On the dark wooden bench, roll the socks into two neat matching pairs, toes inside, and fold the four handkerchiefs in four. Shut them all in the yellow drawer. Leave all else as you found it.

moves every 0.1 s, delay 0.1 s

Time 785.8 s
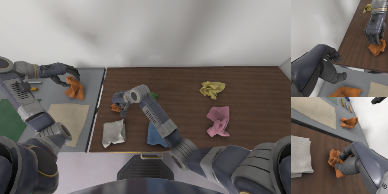C557 R464654332494600502409494541005t514540624i516560625m503560625r487554622l472555610e538626266 L408617348519597515424525440040t515481625i521426626m504425625r488425622l472423609e415615277 E500557

R502490502498494491500
R501491504497493491500
R502492505497493492500
R502493504498493492500
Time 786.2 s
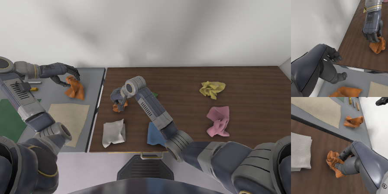C557 R465650334507600498406507533004t515540624i516560625m503559625r487553622l472555610e533622274 L408617348519597515424525440040t515481625i521426626m504425625r488425622l472423609e415615277 E500557

R501493504498493492500
R501495504498494493500
R501496504498495494500
R501497504499496495500
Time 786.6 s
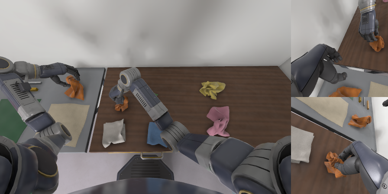C558 R466648336518598496405519523004t516541624i516560625m503559625r487553622l472555610e529617280 L408617348519597515424525440040t515481625i521426626m504425625r488425622l472423609e415615277 E500557

R502497503499497496500
R502498502499497497500
R501498502499497497500
R501498501
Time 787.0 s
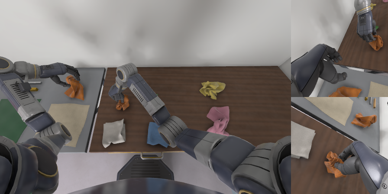C558 R466647337524597495405525517004t516541624i516560625m503559625r487553622l472555610e527614284 L409617348519597515424525440040t515481625i521426626m504425625r488425622l472423609e415615277 E500557

hold
hold
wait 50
R501498500501498499500
R501497502501496498500
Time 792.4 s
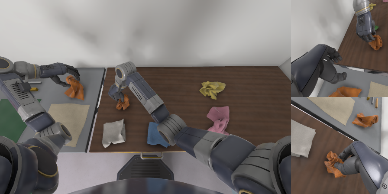C558 R466647338526597495405526516004t516541624i516560625m503559625r487553622l472555610e527613284 L408617348520597515424525440040t515481625i521426626m504425625r488425622l472423609e415615277 E500557

R501497502500495498500
R502498502500495498500
R502497502501495498500
R502496502501495498500
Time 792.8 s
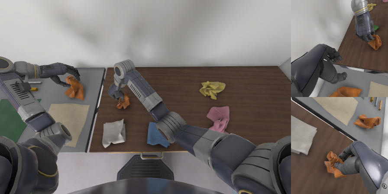C558 R467646339529596498405529510003t516541624i516560625m503559625r487553622l472555610e526611287 L408617348520597515424525440040t515481625i521426626m504425625r488425622l472423609e415615277 E500557

R502496502500495498500
R502496502500494498500
R502497502501493498500
R502497503501493497500
